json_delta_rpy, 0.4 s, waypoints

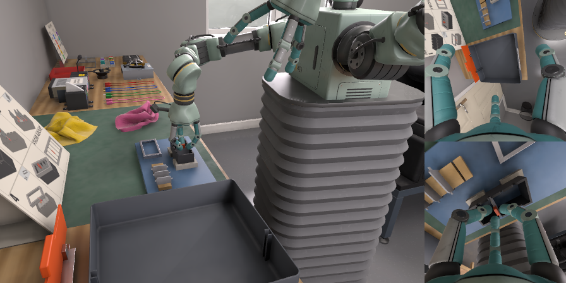R 458 -38 77, 3 -12 -99, -73 -68 6, 16, tips 0 -15 146, 15 9 147, -13 7 146. L 307 249 394, 40 -16 -90, -85 -43 -30, 142, tips 0 82 147, 71 -41 147, -71 -41 147. Base. Camera 489 844 513, -12 -89 -44, -99 13 1

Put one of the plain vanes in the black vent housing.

{"right": {"position": {"x": 0.1, "y": -0.3, "z": 3.8}, "thumb": {"thumb_x": 0.0, "thumb_y": -1.1, "thumb_z": 0.8}, "index": {"index_x": 0.7, "index_y": 0.0, "index_z": 0.0}, "middle": {"middle_x": -0.4, "middle_y": 0.6, "middle_z": 0.4}}, "left": {"position": {"x": 0.2, "y": -0.3, "z": 0.0}, "rotation": {"roll": 0.1, "pitch": -0.1, "yaw": 0.0}}}
